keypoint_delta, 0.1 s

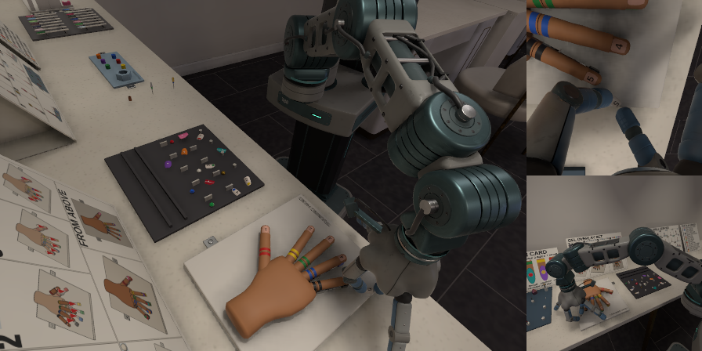R 227 477 227, 1 99 10, 100 0 -4, 13, tips 0 -16 158, 124 0 138, 0 16 158, -124 0 138. Base. Camera 510, 6 70 71, 100 -9 0

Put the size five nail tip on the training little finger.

R500502500495501500504501500t500499501i500500500m500500500r500500500 B500500500
